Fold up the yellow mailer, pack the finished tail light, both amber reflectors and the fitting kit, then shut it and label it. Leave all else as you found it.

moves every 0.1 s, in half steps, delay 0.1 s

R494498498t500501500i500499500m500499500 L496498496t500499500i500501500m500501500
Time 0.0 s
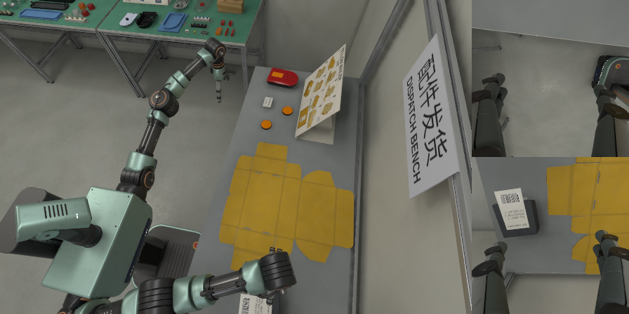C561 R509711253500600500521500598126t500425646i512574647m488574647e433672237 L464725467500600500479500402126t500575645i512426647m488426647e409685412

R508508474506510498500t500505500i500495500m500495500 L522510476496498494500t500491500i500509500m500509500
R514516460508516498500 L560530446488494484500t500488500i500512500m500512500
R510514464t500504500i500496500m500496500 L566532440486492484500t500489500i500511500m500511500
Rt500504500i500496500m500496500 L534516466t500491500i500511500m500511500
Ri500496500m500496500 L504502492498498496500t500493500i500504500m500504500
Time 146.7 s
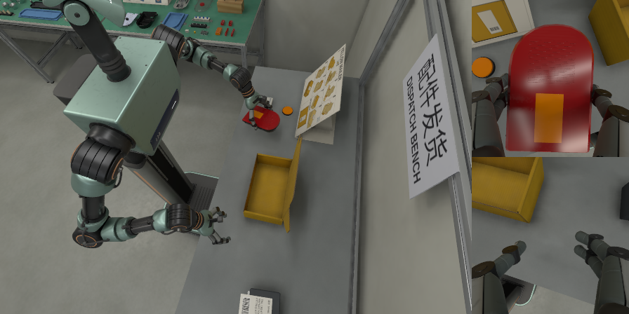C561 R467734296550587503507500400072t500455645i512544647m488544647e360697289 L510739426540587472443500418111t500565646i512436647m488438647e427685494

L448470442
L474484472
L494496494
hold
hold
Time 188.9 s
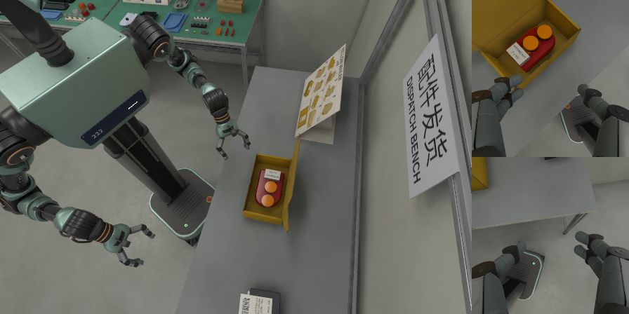C561 R399716276547587482464500407072t500455645i512544647m488544647e299679315 L481716370525587457413500451082t500550645i512451647m488451647e427679463

hold
hold
L498500500
hold
hold
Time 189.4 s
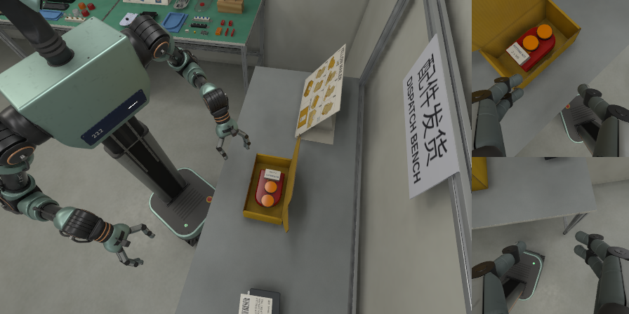C561 R399716276547587482464500407072t500455645i512544647m488544647e299679315 L481716370525587457413500451082t500550645i512451647m488451647e428680463

hold
B501500502
B504501511
B509502525
B514503541
B519504556
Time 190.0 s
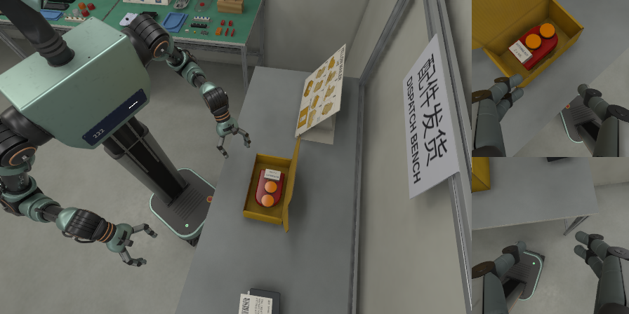C561 R403716276548586483467500406072t500455645i512544647m488544647e302679312 L482716373526587457414501449082t500550645i512451647m488451647e426680464

B522504566
B524505572
B525505574
B525506574
B523505568
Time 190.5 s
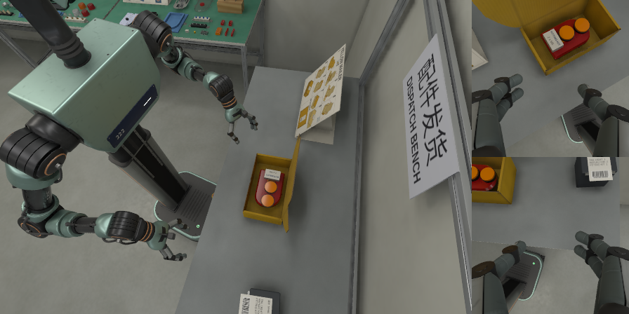C561 R437717281550587495489500401072t500455645i512544647m488544647e330679294 L492716393535587465428500431082t500550645i512451647m488451647e416680470

B519504557
B514503544
B509502530
hold
hold
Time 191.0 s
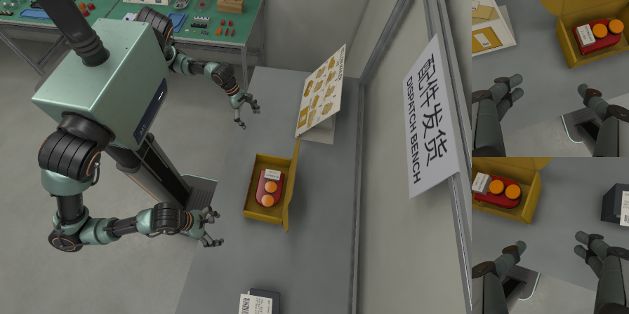C561 R464717292550587504508500400072t500455645i512544647m488544647e356679284 L497717412541587472442500418082t500550645i512451647m488451647e408680473

hold
hold
hold
hold
hold
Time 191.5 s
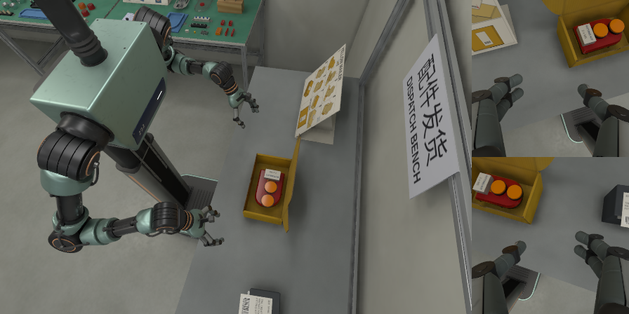C561 R463716292550587504508500400072t500455645i512544647m488544647e356679284 L496716412541587472443501418082t500550645i512451647m488451647e407680473

L498498500
hold
hold
hold
R524498492500496498500t500509500i500492500m500492500 L524486484492490508500t500491500i500508500m500509500
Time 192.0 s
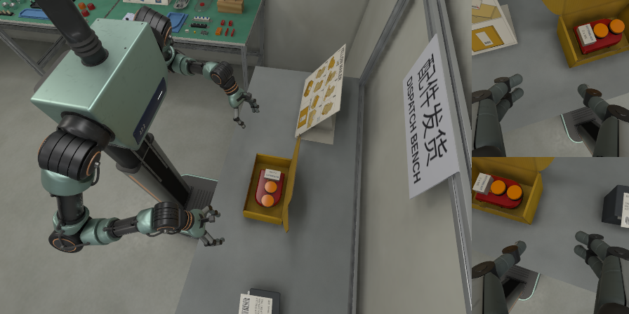C561 R464716292550587504508500400072t500455645i512544647m488544647e356679284 L496716412541587472443500418082t500550645i512451647m488451647e407680473

R550496484502488496500t500512500i500488500m500488500 L550470468480478518500t500488500i500512500m500512500
R570496478504470488500t500512500i500488500m500488500 L566462458464464534500t500489500i500512500m500512500
R574498474504454482500t500512500i500488500m500488500 L568464460454454546500t500493500i500512500m500512500
R574498472506448480500t500501500i500499500m500499500 L564464464450448554500t500489500i500512500m500512500
R572494472506446478500t500507499i500495499m500494499 L560464466448448556500t500489500i500512500m500512500
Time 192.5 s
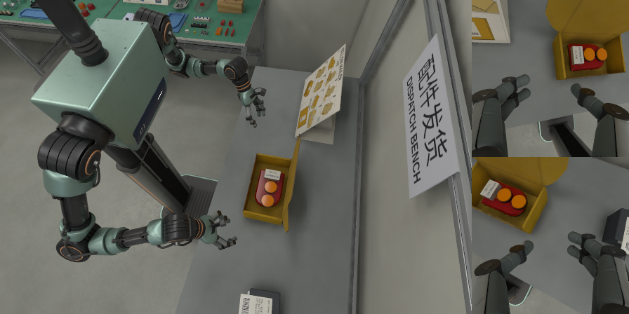C561 R476716289554583516527501404047t500468645i512532647m488532647e366679275 L507710405530587461465472411058t500539645i512464647m488464647e425685467

R570492474506446478500t500503500i500496500m500496500 L556466468448450556500t500488500i500512500m500512500
R570494476506446478500t500505500i500495500m500495500 L556466466448452556500t500490500i500505500m500505500
R572494476506446478500i500496500m500496500 L558466464446454560500t500495500i500505500m500505500
R574496476506446478500t500506499i500495499m500495499 L560466464446458562500t500499500i500501500m500501500
R574496476504446478500t500513496i500490497m500489497 L558468464448464564500t500496499i500505499m500505499
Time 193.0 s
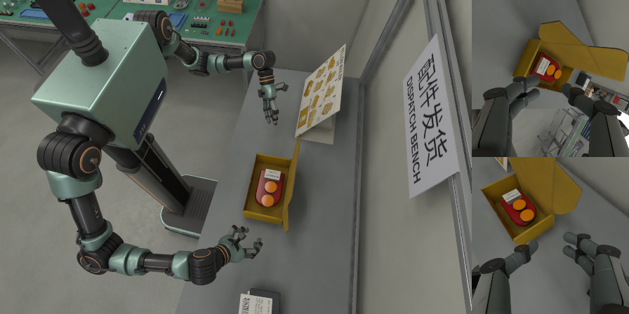C561 R495715282553571546568497427036t500473645i512527647m488526647e386680269 L522701395512572432528432432030t500524646i512477647m488477647e445683465

R574494480504446476500t500502500i500498500m500498500 L556470462446468566500t500499500i500501500m500501500
R570496490504450478500t500496501i500502501m500502501 L550474460448472562500t500495499i500503499m500503499
R564498500504454482500i500504502 L542480460454478558500t500501500i500499500m500499500
R556496514502466486500 L536482454462484548500t500500501i500500501m500500501
R548496522500480492500 L534486444472490534500t500501501i500500501m500499501
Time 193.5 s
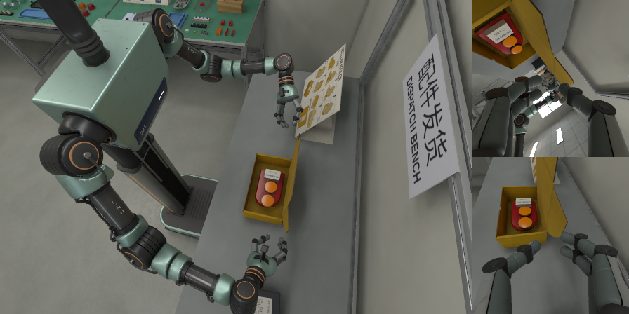C561 R513714279539559571592485463030t500476645i512524646m488523647e419678272 L536694385502539408578442477024t500521645i512480646m488480646e458682454

R530500520m500501500 L522492454484496518500
R512498510 L508496478
L498496496
hold
R496498500500500500500
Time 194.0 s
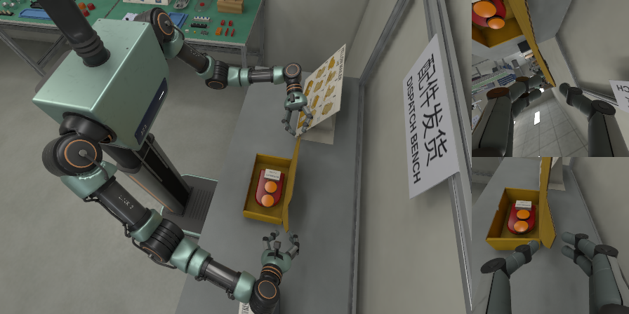C561 R521714283534557574594482471033t500475645i512524647m488524647e430674275 L542692376500526403588454488025t500522646i512480647m488479647e463682445

R498498500 L498500502
hold
L500500502
hold
L498498502
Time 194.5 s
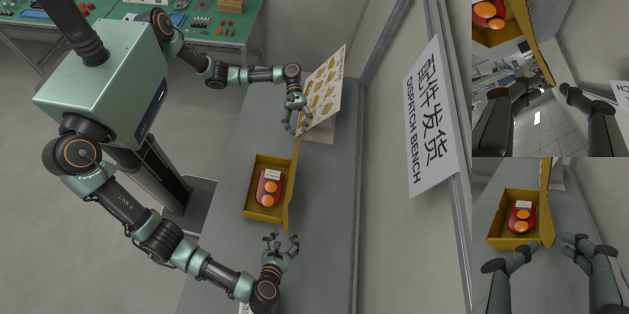C561 R521714283534558574594482471033t500475645i512524647m488524647e430674275 L542692376500526403588454488025t500522646i512480647m488479647e463682445

hold
hold
L498502478500498500500
L498506456
L496510442
L498512448500500496500
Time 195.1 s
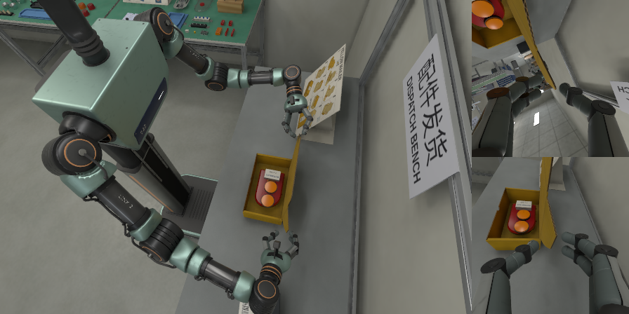C561 R521714283534558574594482471033t500475645i512524647m488524647e430674275 L542693372501526403588454488025t500522646i512480647m488479647e463683442

L496512470500506476500
L496508492500512454500
L492506508500516440500
L486506510500516438500
L478506512500516438500
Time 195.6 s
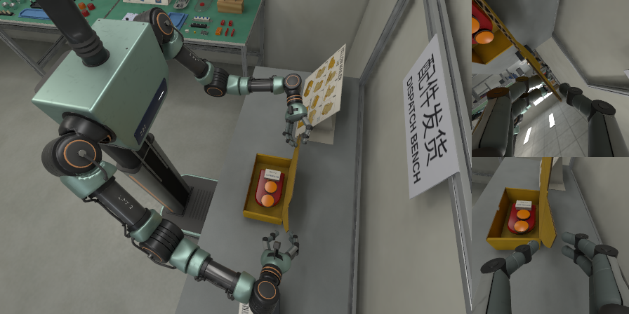C561 R521714282534557574594482471033t500475645i512524647m488524647e430674275 L542696365501526403572433483026t500522646i512480647m488479647e462684437

L472506512500516438500
L470508512500516436500t500499499i500500499
L472510512500516436500i500501499
L474514510498514436500t500497499
R500498502 L480518508498514436500t500495499i500503499
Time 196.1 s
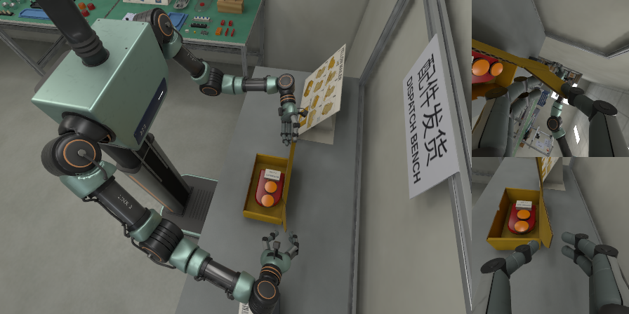C561 R520714282534557574594482471033t500475645i512524647m488524647e430674275 L535698368501525403523406476030t500525646i512477647m488479647e456686440

L482522508498514434500t500496499m500502500
L486526508498512434500t500493498i500505499m500504499
L488528506498510436500t500490497i500506498m500506498
L490530506500508434500
L492530506500508434500t500490497i500503499
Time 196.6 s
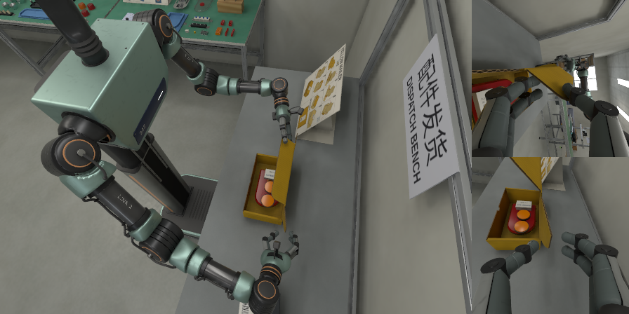C561 R521714283534557574594482471033t500475645i512524647m488524647e430674275 L531703369504522402468408478029t500526646i512479647m488482646e451688443

L496532506500506434500m500501500
L498532504500504436500
L502532504500500434500t500493498
L504532504500498436500m500499500
L506530504500496440500t500495498
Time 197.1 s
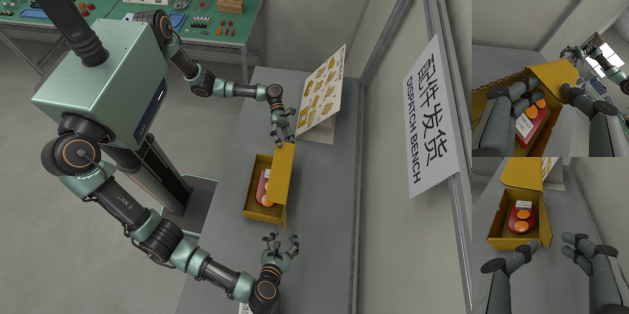C561 R521714282534557574594482471033t500475645i512524647m488524647e430674275 L530710370510517402422440481024t500524645i512481646m488485645e446690442

L504522502502498460500t500495499
L502510502502498482500m500499500
hold
Lt500496499
L500500504500500506500i500499500m500499500
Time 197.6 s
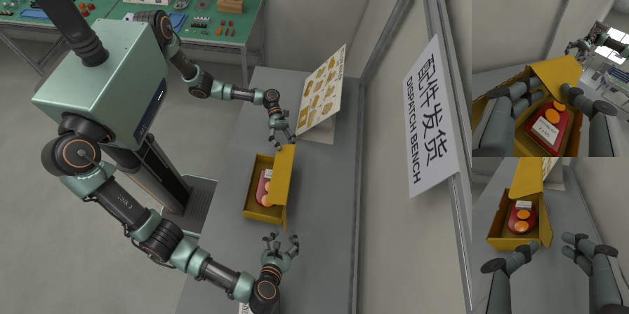C561 R521714283534557574594482471033t500475645i512524647m488524647e430674275 L531714370517514402408466480023t500523645i512482646m488484645e444691442

L496494504498500528500t500498499i500498500m500497500
L494488504498500550500t500501500i500496501m500495501
L494484504496498564500t500502500i500494501m500493501
L494482502496498568500t500502500
L494480500496496568500
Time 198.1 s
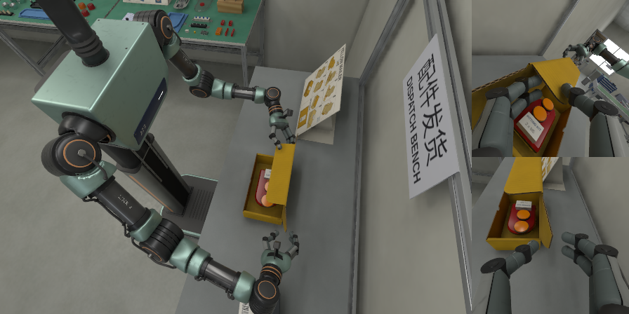C561 R521714283534557574594482471033t500475645i512524647m488524647e430674275 L530712370513516402421441480029t500525646i512479646m488479646e445690442

L494478500498494566500
L496476498498492566500
L498474500500490564500
L496474506500490562500t500499500
L494472520498492556500
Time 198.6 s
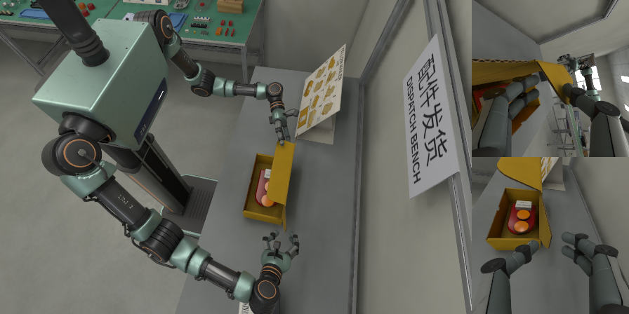C561 R521714283534557574594482471033t500475645i512524647m488524647e430674275 L529707370508520402469407479034t500526646i512476647m488476646e447690443

L494474546498494542500
L496480572498496522500
L498492582504502494500
L502502574510510468500
L510506558516518444500
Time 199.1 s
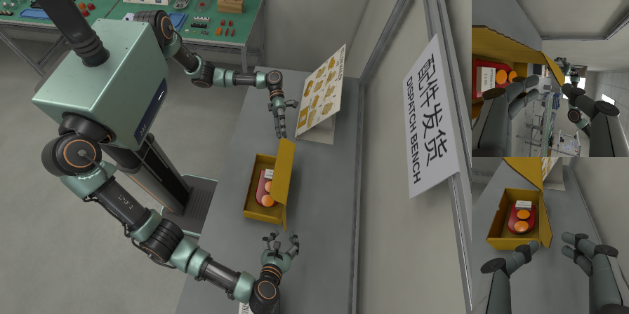C561 R521714283534557574594482471033t500475645i512524647m488524647e430674275 L529702382506522403496403478033t500526645i512476647m488476646e447686455

L518510540520524430500
L524514528522528426500
L528516522522532424500
L530516522520536426500
L530516522520540426500
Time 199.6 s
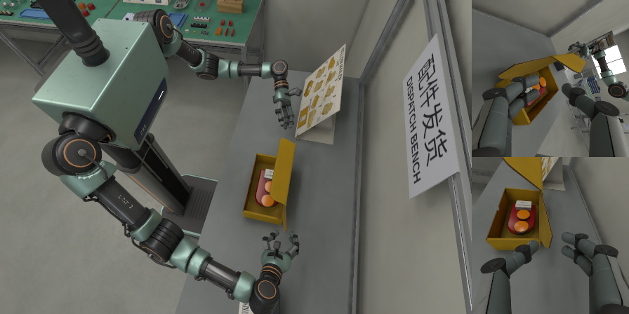C561 R521714283534558574594482471033t500475645i512524647m488524647e430674275 L534706393502536407439426470033t500526645i512476647m488476646e453682459

L530516524518542426500
L530516522518544426500
L532518516518548428500
L534516506516548434500
L532512484512538450500
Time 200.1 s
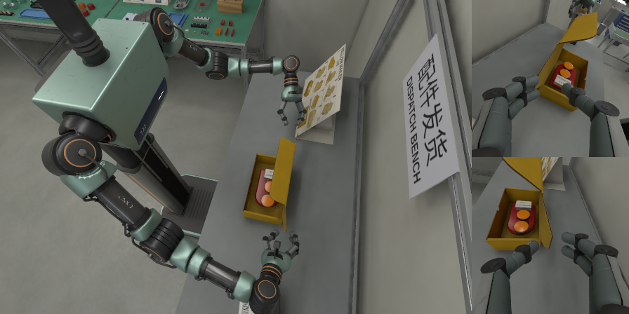C561 R521714283534558574594482471033t500475645i512524647m488524647e430674275 L542711399496551414401484494033t500526645i512476647m488476646e464678454

L526508464506524468500
L514504468504512486500
hold
hold
L496498502
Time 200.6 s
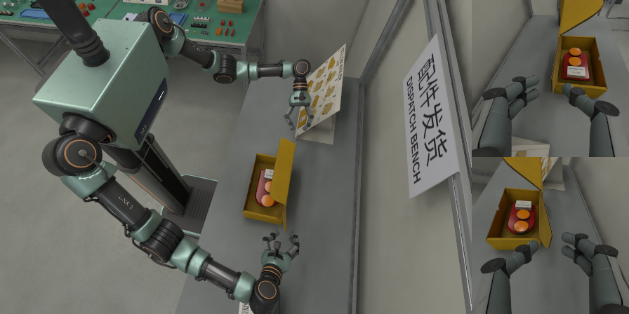C561 R521714282534557574594482471033t500475645i512524647m488524647e430674275 L548714394493558419401508514033t500526645i512476647m488476646e472675446

hold
hold
L498496498
hold
hold
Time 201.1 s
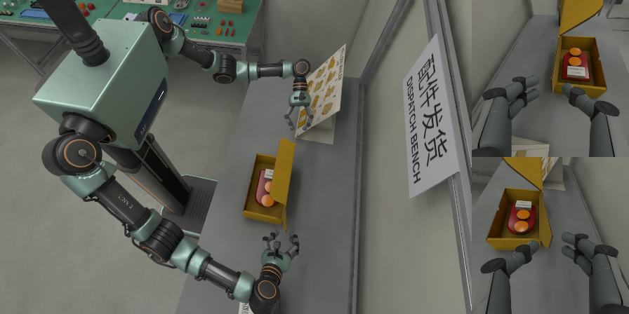C561 R521714283534558574594482471033t500475645i512524647m488524647e430674275 L548713394493558419401508514033t500526645i512476647m488476646e472676446

L496498500
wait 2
R502514524500498496500 L488516480498504494500
R508528546498496494500 L482532462498506490500
R514536556 L484538450
R518532544498498498500 L492530452500502496500
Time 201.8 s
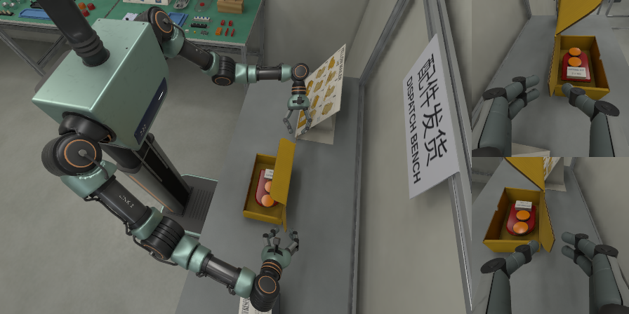C561 R522717287534557575594480473033t500475645i512524647m488524647e430675278 L546717390493557418402512516033t500526645i512476647m488476646e470677444

R512520526 L496518468
hold
R498498502
hold
hold
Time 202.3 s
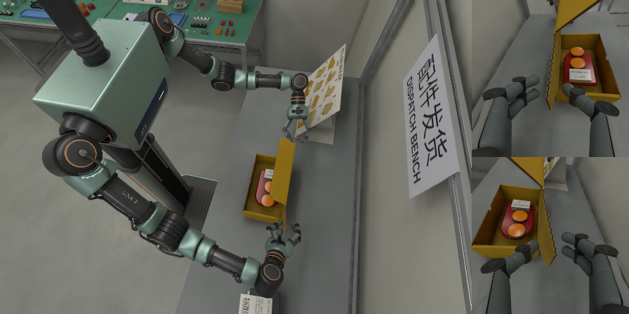C561 R525721293534557575594479474033t500475645i512524647m488524647e432676282 L545721383494557418402513517033t500526645i512476647m488476646e470679439

hold
R498496498 L500498502
R498494498 L500498502
L498498502
hold
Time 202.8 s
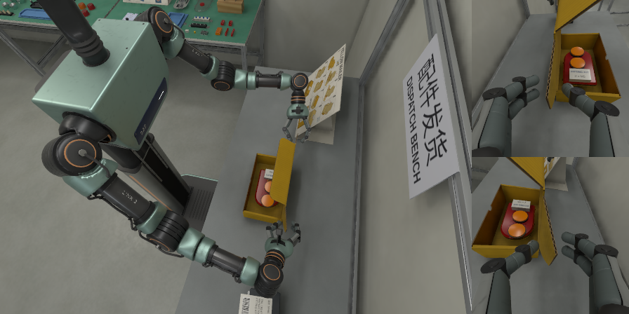C561 R525721293534557575594479474033t500475645i512524647m488524647e432676282 L546721384494557418402513517033t500526645i512476647m488476646e470678439

hold
Rt500504501i500494500m500495500 Lt500495500i500505500m500504500
hold
Rt500504500m500495500 Lt500495500i500505500m500504500
Rt500506500i500494500m500495500 Lt500495500i500505500m500504500
Rt500506500i500494500m500495500 Lt500495500i500505500m500504500
